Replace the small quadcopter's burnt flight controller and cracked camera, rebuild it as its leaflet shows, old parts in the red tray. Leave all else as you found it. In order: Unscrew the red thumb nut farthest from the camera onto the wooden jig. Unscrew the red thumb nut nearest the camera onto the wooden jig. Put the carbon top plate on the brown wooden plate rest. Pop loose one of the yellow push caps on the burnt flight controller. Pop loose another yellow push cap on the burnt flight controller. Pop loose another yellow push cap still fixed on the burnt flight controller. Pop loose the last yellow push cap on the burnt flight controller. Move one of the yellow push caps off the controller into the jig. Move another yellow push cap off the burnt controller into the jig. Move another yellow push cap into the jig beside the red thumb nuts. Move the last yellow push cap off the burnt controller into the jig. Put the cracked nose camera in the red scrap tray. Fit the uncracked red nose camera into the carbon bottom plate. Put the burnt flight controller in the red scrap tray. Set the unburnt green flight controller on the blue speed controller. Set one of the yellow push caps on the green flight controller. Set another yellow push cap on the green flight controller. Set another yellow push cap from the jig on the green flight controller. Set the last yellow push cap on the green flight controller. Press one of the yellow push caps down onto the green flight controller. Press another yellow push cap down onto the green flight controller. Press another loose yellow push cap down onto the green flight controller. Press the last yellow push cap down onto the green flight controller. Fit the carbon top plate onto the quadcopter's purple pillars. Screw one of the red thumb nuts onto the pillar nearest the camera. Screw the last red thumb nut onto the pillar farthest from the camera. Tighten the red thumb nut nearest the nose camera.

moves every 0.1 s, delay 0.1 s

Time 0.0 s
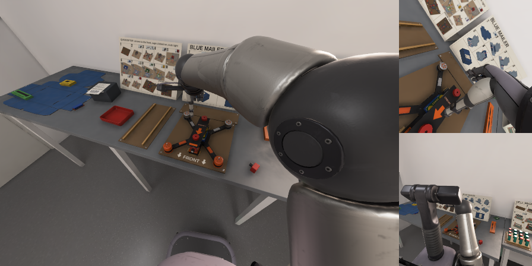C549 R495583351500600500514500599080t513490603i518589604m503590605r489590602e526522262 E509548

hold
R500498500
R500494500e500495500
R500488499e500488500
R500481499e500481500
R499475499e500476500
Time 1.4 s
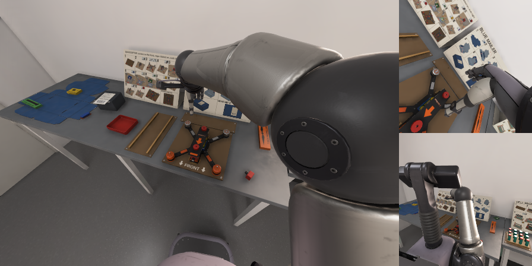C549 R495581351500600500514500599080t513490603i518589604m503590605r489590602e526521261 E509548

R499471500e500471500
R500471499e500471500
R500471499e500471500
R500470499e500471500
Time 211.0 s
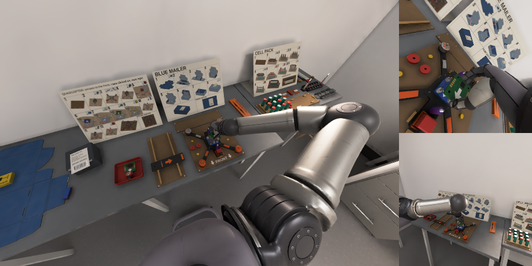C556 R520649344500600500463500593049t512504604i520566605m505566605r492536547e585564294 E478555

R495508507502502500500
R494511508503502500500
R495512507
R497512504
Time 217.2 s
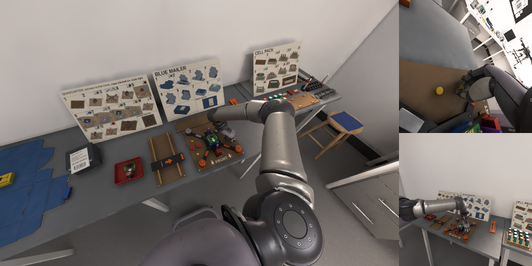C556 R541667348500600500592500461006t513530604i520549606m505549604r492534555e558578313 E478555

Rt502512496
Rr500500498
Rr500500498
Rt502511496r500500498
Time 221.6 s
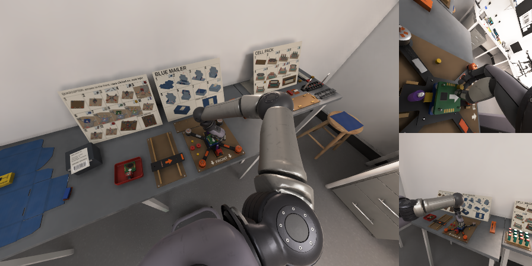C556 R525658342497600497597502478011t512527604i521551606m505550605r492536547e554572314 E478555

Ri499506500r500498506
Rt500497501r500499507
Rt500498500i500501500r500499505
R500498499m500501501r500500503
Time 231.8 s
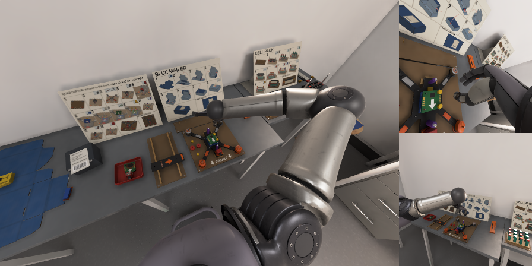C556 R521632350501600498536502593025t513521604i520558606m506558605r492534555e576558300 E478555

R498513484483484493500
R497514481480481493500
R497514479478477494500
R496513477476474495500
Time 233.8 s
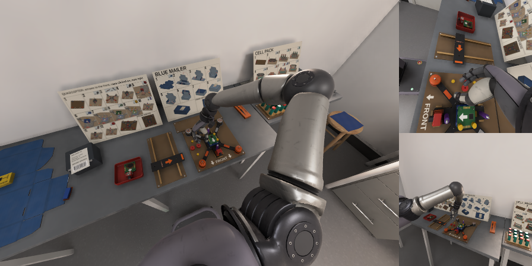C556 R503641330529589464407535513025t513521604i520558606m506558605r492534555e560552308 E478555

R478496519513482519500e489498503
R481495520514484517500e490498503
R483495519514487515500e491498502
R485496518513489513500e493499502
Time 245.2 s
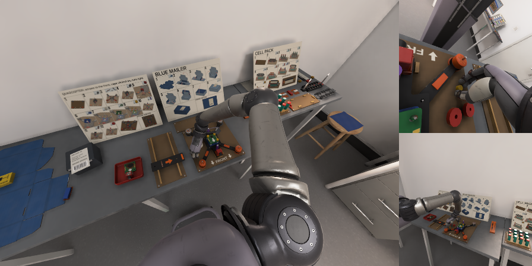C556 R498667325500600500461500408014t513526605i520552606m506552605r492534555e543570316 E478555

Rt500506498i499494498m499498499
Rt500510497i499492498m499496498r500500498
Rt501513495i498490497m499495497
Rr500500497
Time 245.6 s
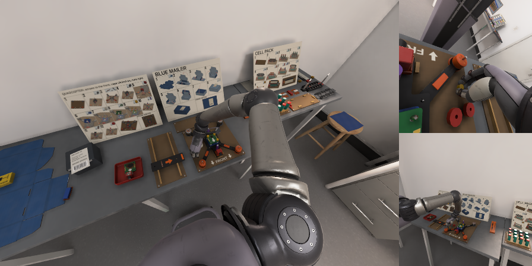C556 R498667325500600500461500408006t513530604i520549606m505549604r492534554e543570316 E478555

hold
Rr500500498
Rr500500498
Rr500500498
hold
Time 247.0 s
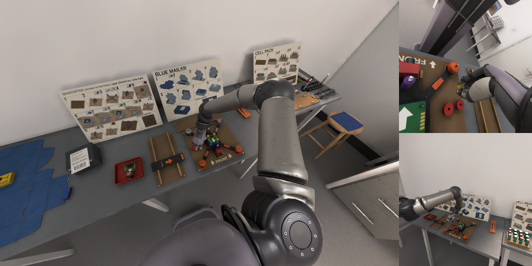C556 R503654329500600500461500408004t512531604i520548606m504548604r492535547e549562314 E478555

R536493528
R529497522
R518499514i499492497m501497499
R510499507
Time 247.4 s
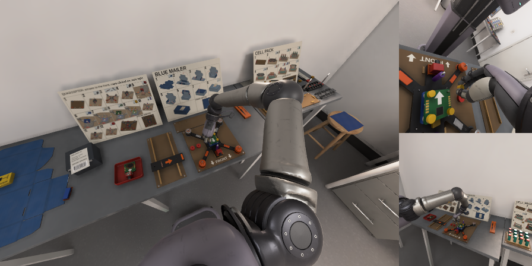C556 R514651337499600500461500408004t512530604i519547605m504548604r492536547e553562313 E478555

hold
hold
hold
hold
R499506499501500499500
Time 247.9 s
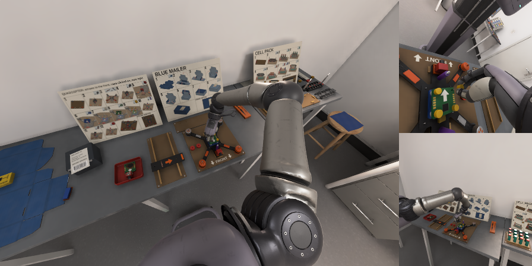C556 R516651339500600500461500408004t512530604i520547605m506548604r492536547e554563313 E478555

R499512498502500499500
R499514498
R499513498
R499510499501500500500
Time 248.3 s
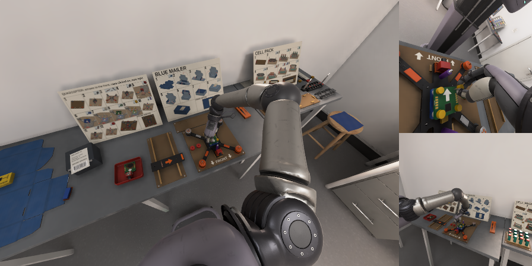C556 R516655338501600501461501408004t512530604i520547605m506548604r492536547e553564313 E478555

R499508499
R499506499
R500505499
Rt503512496i498492497
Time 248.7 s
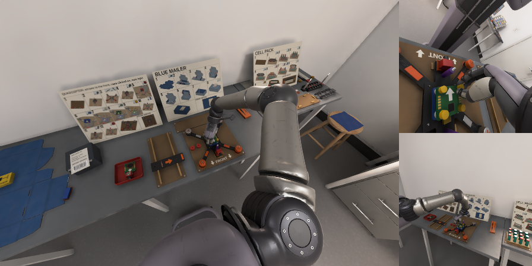C556 R515657338501600502461502408004t512530604i520547605m506548604r492536547e553566314 E478555

hold
R499500499
R499500499
hold
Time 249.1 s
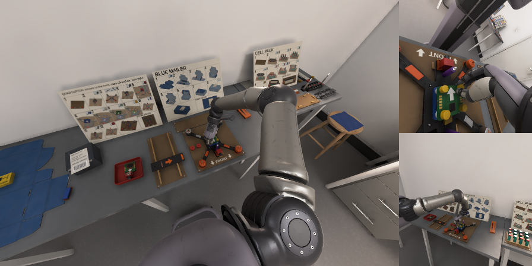C556 R516658339500600502461502408004t513531604i520547605m506548604r492536547e552566314 E478555

hold
Rt501506498i499496498m500499499
Rt499500500i500499500m500500501
Rt500498500i500501500m500502500
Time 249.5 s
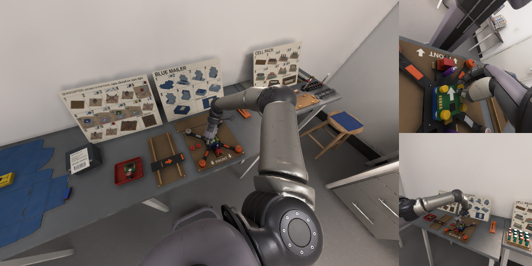C556 R515658339500600502461502408005t513530604i521548605m506548604r492536547e552566314 E478555

Rt500498500i500503500m500503500
Rt500497500i500504500m500504500
Rt500494500i500509500m500507500r500499502
Rm500505501r500499504
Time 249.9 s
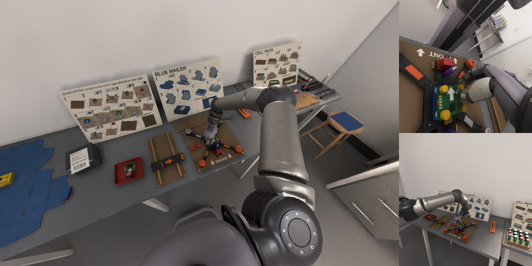C556 R515658339500600502461502408012t513527604i521551605m506552604r492536547e552567314 E478555

Ri499504500m500504501r500499505
Rr500499505
Rr500499504
R500495499
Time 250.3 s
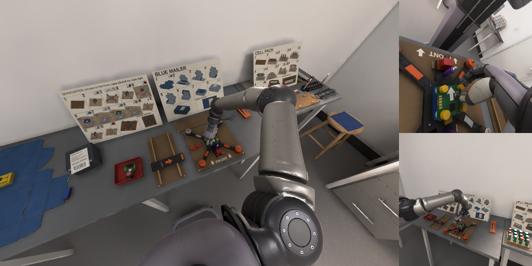C556 R515658339500600502461502408022t513522604i520557605m506557605r492534553e552567314 E478555

R500486499
R498480500500497500500r500500501
R496479501499493500500
R495484501498491500500
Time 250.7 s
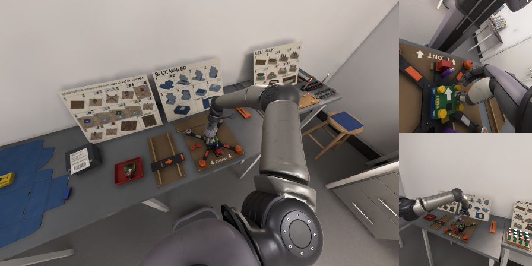C556 R515655339500600502462502407022t513522604i520557605m506557605r492533555e553565313 E478555

R495490501
R497495500499496500500
hold
hold
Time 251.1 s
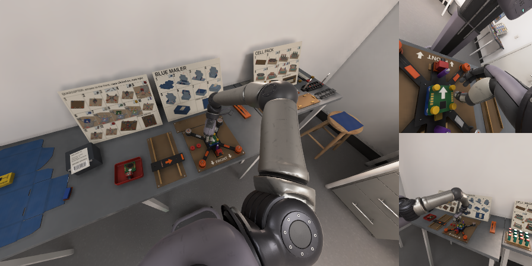C556 R514651339500600500469500405022t513522604i520557605m506557605r492534555e551564313 E478555

hold
Rt504501501i500504500m500501500
Rt524512498i501516501m500510503r500499506
Rt539528487i503542492m500537502r498507528
Rt538543473i502551483m499552493r495541544
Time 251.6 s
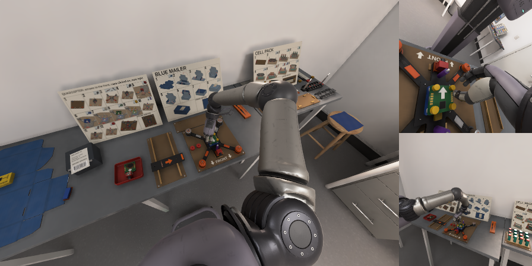C556 R514651339500600500469500405024t521525605i520563606m506560606r492533557e551563314 E478555

Rt516549464i501540479m498556478r492578526
Rt496540468r495575500
Rt488524482i500508493r500545484
Rt494508493i499500501m499503497
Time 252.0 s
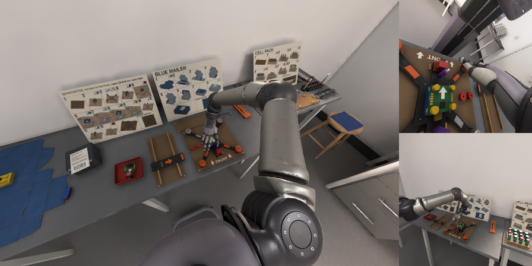C556 R514651339500600500469500405029t557577569i522614587m504623591r484602597e551563314 E478555

Rt498495505i495483514m499483512r501496503
Rt495482511i492455522m499443516r502464514
Rt486471511i494435516m501418489r504428498
Rt476464502i497444505m502434465r505429467
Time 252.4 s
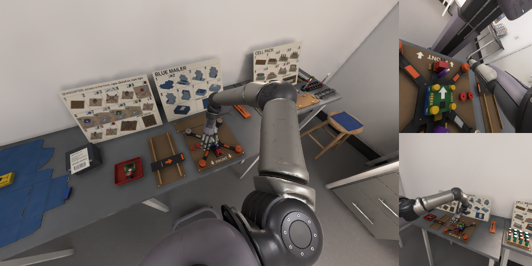C556 R514651339500600500469500405009t548579569i517598600m503603602r486604595e551563314 E478555

Rt477469495i500467498m502469464r504458459
Rt483479494i501486497
Rt492490498i500496499m500498494
Rt495498498i500496499m500499495r500500495
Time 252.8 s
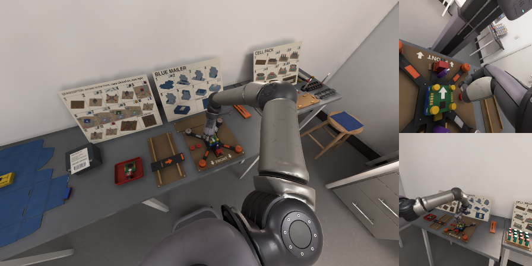C556 R514651339500600500469500405000t523541570i514544606m505537567r491534561e551564314 E478555

R500502499t498499499r500500496
R500506498
R500509498t499499499
R500510498
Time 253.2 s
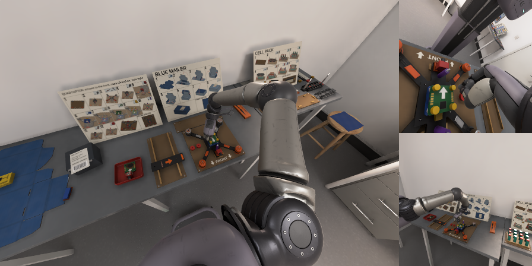C556 R514652339500600500469500405000t518538568i514541605m505536563r491533556e551564314 E478555

R500510498
R500509499
R500508499
R500509500
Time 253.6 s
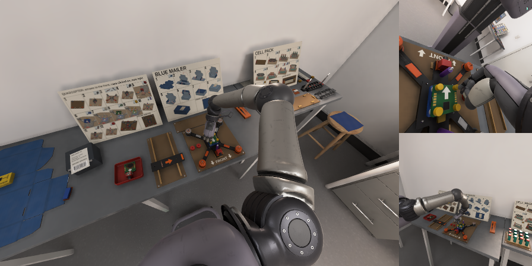C556 R514655339500600500469500405000t518537568i514540605m505536563r491533556e550566314 E478555

R500510501
Ri500501500
hold
hold
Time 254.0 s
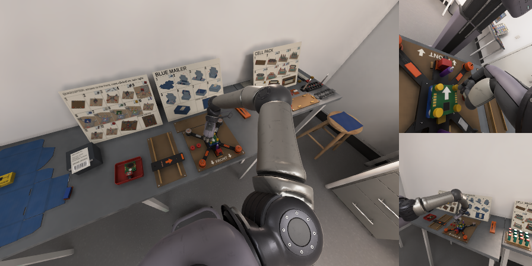C555 R514656340500600500469500405000t518537568i515539604m505536563r491533556e550567316 E478555

Ri499503501
Ri499504502
hold
Ri500503501
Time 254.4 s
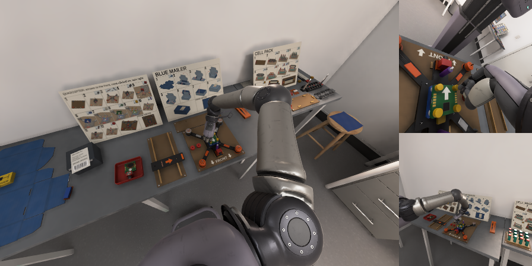C555 R514656340500600500469500405000t518537567i515539604m505536562r491533556e550567316 E478555

hold
R502504501
R503495502i499503501
R510491505
R522491508i499503501
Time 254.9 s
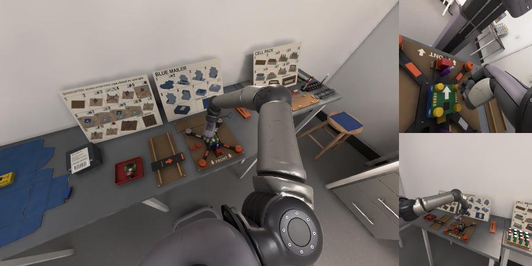C556 R515656339500600500469500405000t518537567i515540604m505536562r491533556e550567315 E478555

R527494509i500501500
R525500507i500499500
R517505505
R509507503i500499500
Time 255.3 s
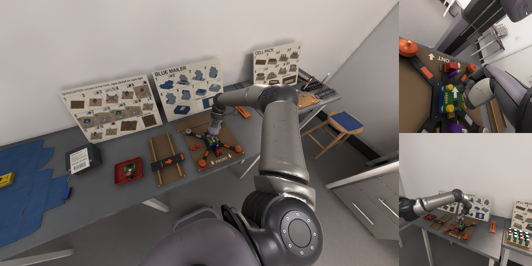C556 R521654342500600500469500405000t518537567i514541605m505536562r491533556e553566314 E478555

R504508502
R501508501
R501509500
Ri500498499
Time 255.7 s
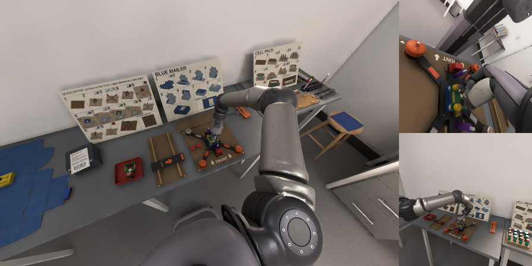C556 R524656343500600500469500405000t518537567i514542605m505536562r491533556e554568314 E478555

hold
hold
hold
R502499501i501497499
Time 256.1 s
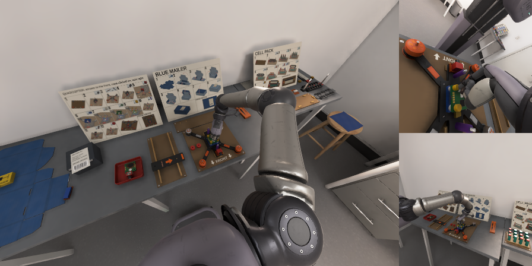C555 R524657343500600500469500405000t518537567i514541605m505536562r491533556e554568315 E478555

R502493501
hold
R500496500i501495499
R499500499
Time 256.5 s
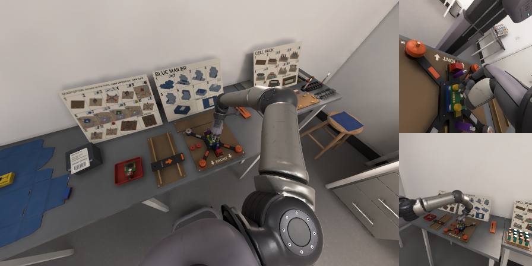C556 R524655343500600500469500405000t518537567i515542605m505536562r491533556e554567314 E478555

R499504499i500496499
R499508500i500497499
R500511501i500497499
hold
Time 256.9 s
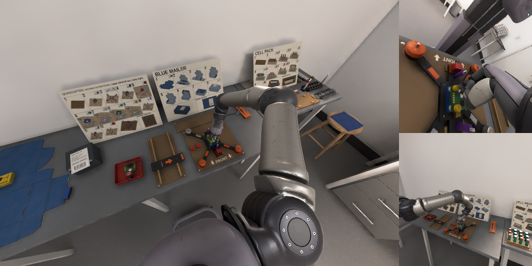C556 R524656343500600500469500405000t518537567i515541605m505536562r491533556e554568314 E478555

hold
Ri500497499
hold
hold
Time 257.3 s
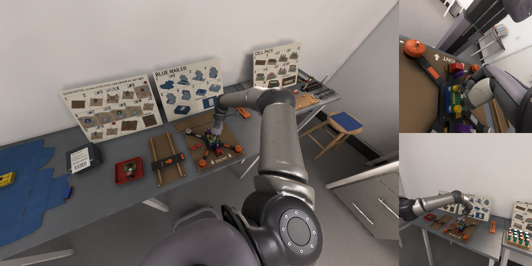C555 R524657343500600500469500405000t518537567i514540605m505536562r491533556e553569315 E478555

R501498503
R500490506
R495489517
R489491527
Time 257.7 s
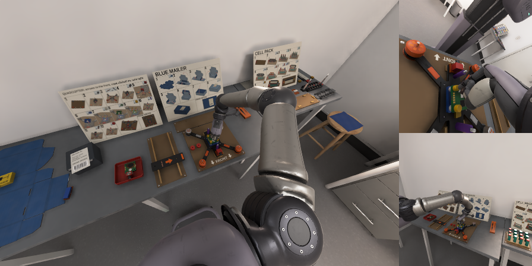C556 R524656343500600500469500405000t518537567i514541605m505536562r491533556e553568314 E478555

R487497526i500499499
R488503520i500501500
R493506511
R497507506i499503501
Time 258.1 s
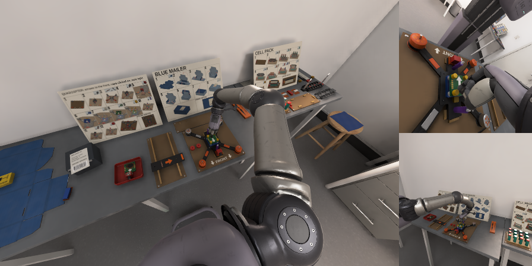C556 R521654350500600500469500405000t518537567i515538604m505536562r491533556e547572315 E478555

R499508502
R499509501i500501501
Ri500502501
hold
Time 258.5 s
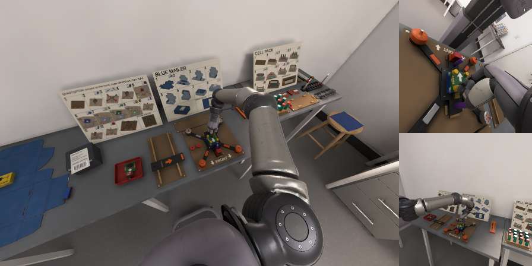C556 R520656352500600500469500405000t518537567i515538604m505536562r491533556e544575317 E478555

Ri499504501
hold
hold
Ri499506502
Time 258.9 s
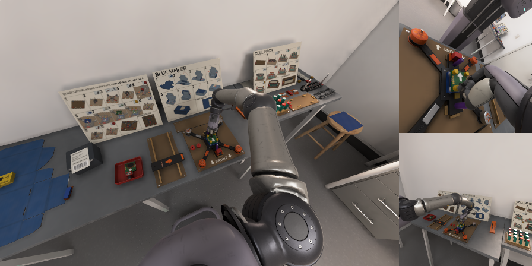C555 R520656353500600500469500405000t518537568i515537603m505536562r491533556e544575317 E478555

R499508501
hold
R499507501i499505502
R498500500
R495492499i498506502
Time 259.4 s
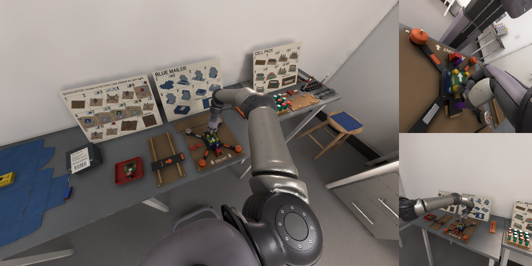C555 R520656353500600500469500405000t518537567i515538604m505536562r491533556e544575317 E478555

R484491494i498507502
R473492489
R471497486i500499500
R477502488i500498499
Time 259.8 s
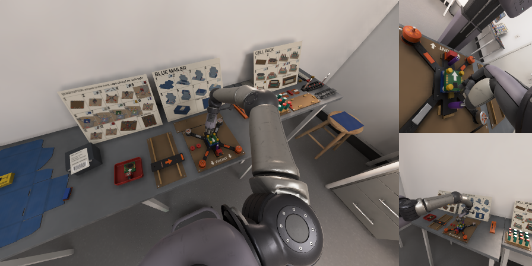C556 R515654350500600500469500405000t518537567i514543605m505536562r491533556e544572316 E478555

R486506493i500498499
R494508497
R497509499i500498500
R499510500
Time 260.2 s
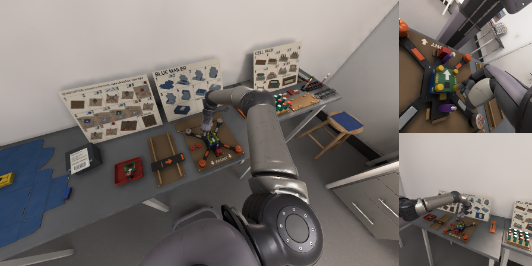C556 R511656348500600500469500405000t518537567i515540604m505536562r491533556e542572316 E478555

Ri500500501
Ri500499500
Ri500503501
Ri500502501
Ri499503501
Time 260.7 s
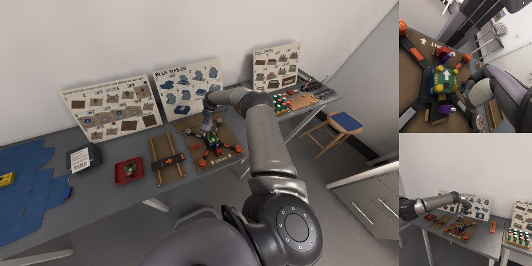C555 R510656349500600500469500405000t518537567i515538604m505536562r491533556e541573317 E478555

Ri499504501
hold
hold
R500499501500499500500i499506502
R498490500i499507502
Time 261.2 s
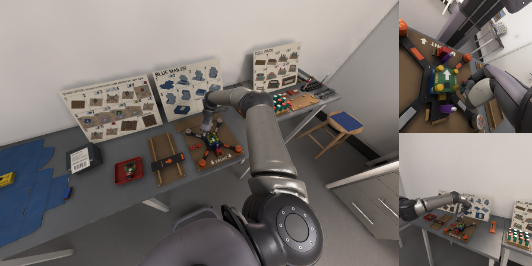C555 R510656349500600500469500405000t518537567i515538604m505536562r491533556e541573317 E478555

R489484493500495500500i499505502
R476480484500491500500
R460483471500485500500i500499500
R447490463500480500500
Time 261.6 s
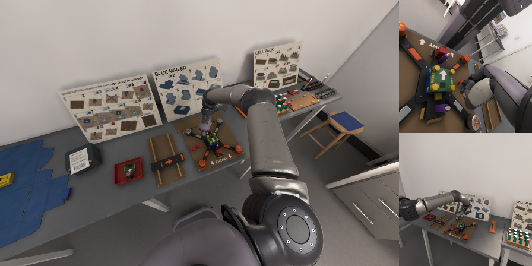C556 R508653346500600500473500404000t518537567i514543605m505536562r491533556e541569315 E478555

R439496457500477500500
R434499455500475500500
R432499453500474500500
R432499452500474500500
